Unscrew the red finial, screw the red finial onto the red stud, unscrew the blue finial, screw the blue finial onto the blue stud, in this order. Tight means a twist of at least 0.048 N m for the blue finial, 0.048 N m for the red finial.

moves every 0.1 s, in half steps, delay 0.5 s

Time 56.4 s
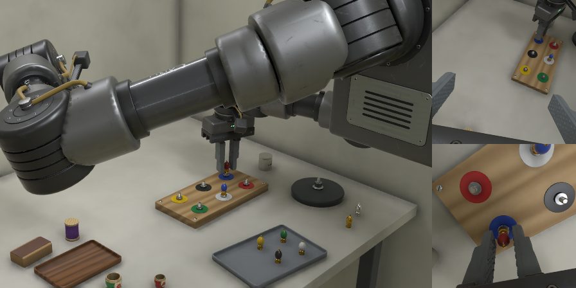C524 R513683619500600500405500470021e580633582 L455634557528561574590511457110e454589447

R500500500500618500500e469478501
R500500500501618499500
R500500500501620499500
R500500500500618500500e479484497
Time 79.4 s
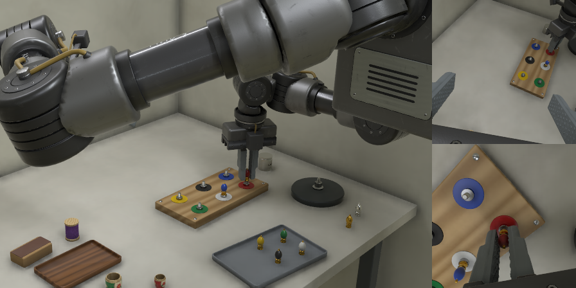C524 R524683609500600500598500520012e588630575 L455624557528561574590511457110e454580447

R500504500499622501500
R500504500499620501500
R500504500500622500500
R500504500499620499500
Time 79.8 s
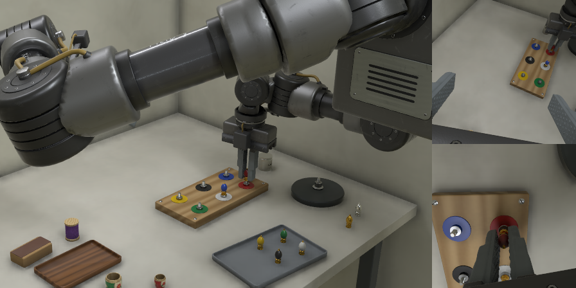C524 R524683609500600500574501433012e592632573 L455624557528561574590511457110e454580447

R500504500499620501500
R500504500500622500500
R500504500500622500500
R500504500499620501500
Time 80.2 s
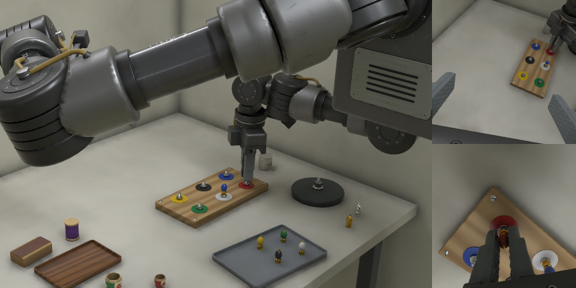C524 R524683609499600500511501401012e593633573 L455624557528561574590511457110e454580447

R500504500499622501500
R500504500500622500500
R500504500500620500500
R500504500500620500500
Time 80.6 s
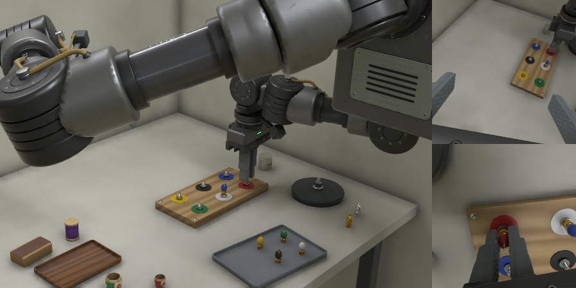C524 R524683609500600501433501425012e593633575 L455624557528561574590511457110e454580447

R500504500499622501500
R500504500499622501500
R500504500500620500500
R500504500500620500500
